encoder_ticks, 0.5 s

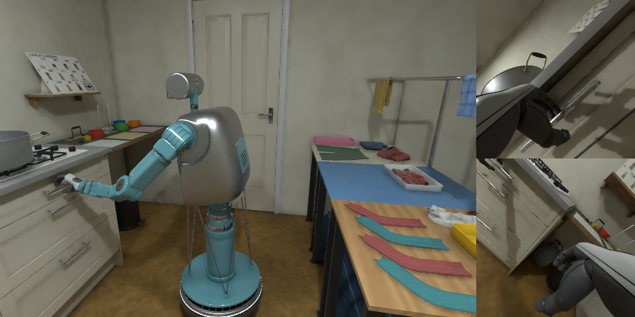R joints 39 73 -36 126 43 -64 49, 500 -328 828, 6 0 -100, 100 3 6, 70, tips 15 5 124, 21 89 126, 4 89 125. L joints 53 13 -46 53 -84 -33 122, 781 181 801, 86 3 -51, -50 -2 -86, 34, tips 15 -22 125, 21 -71 126, 4 -71 125. Torso joints 201. Base. Camera -357 1182 1322, 20 -94 -29, -98 -21 0
2491,2877,1644,3485,2536,1325,2610,70,15,5,124,21,89,126,4,89,125,2656,2199,1523,2655,1092,1678,3434,34,15,-22,125,21,-71,126,4,-71,125,201,0,0,2048

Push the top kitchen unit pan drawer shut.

2491,2877,1644,3485,2536,1324,2610,70,15,4,124,21,89,126,4,89,125,2649,2202,1527,2669,1100,1677,3422,33,15,-22,125,21,-71,126,4,-71,125,201,0,0,2048
